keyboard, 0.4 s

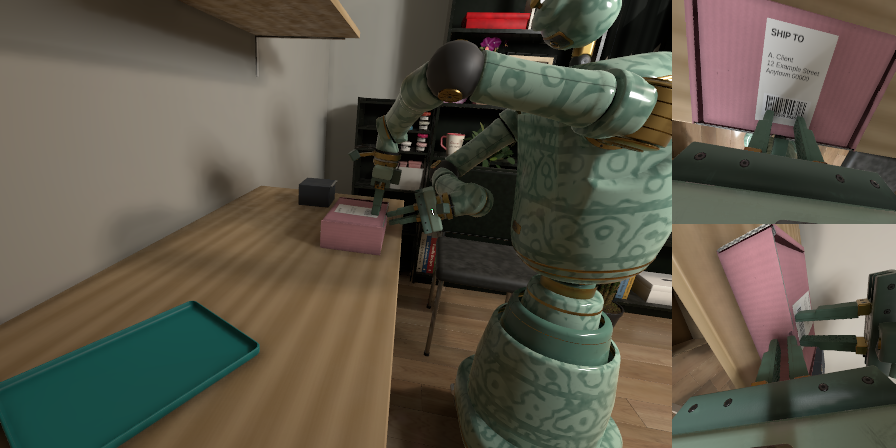R 168 288 881, -91 35 21, -34 -94 8, 12. L 123 266 886, -9 100 2, 22 0 98, 30. Base. Camera 1109, 2 34 94, 100 -5 0

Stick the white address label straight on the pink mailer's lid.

R> d25 r18 w53 i1 q3 j5 L> a3 r63 s8 z40
